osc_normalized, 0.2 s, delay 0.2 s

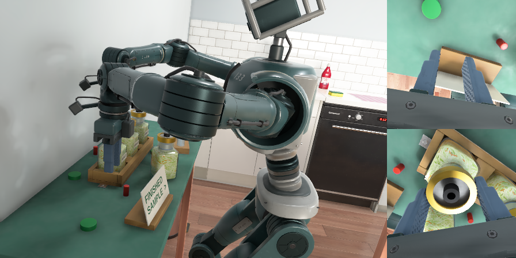R 473 62 162, 0 0 -100, 70 -71 0, 59. L 393 273 151, 0 0 -100, 0 -100 0, 30. Base. Camera 145 936 485, 9 -95 -31, -98 -13 11

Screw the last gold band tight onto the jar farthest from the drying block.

[0.001, 0.000, -0.002, -0.004, -0.003, -0.602, 0.08, 0.000, 0.000, 0.000, 0.000, 0.000, 0.000, 0.45, 0.000, 0.000, 0.000]
